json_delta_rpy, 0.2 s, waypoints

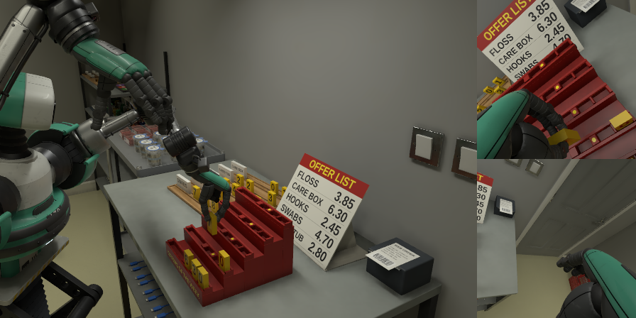R 455 -236 499, 0 0 -100, 100 0 0, 96, tips 15 -12 123, 21 106 124, 4 106 125, -13 107 122, -28 104 102. L 522 72 174, -14 -9 -99, -80 -58 16, 10, tips 15 -32 124, 24 -57 126, 6 -58 125, -10 -42 56, -22 -42 51. Base. Camera 698 -833 660, -11 93 -34, 99 11 -1

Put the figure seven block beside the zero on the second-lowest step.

{"right": {"position": {"x": 0.1, "y": 0.3, "z": -0.1}, "rotation": {"roll": 0.2, "pitch": 0.1, "yaw": 0.0}}, "left": {"position": {"x": 15.7, "y": -44.4, "z": -32.0}, "rotation": {"roll": -0.3, "pitch": -0.1, "yaw": 0.3}, "grip": 0.00, "thumb": {"thumb_x": 1.4, "thumb_y": -13.5, "thumb_z": -4.3}, "index": {"index_x": -1.8, "index_y": 9.6, "index_z": -3.8}, "middle": {"middle_x": -0.6, "middle_y": 6.2, "middle_z": -3.3}, "ring": {"ring_x": -0.2, "ring_y": -0.3, "ring_z": -0.4}, "little": {"little_x": 0.9, "little_y": 1.0, "little_z": 0.7}}}
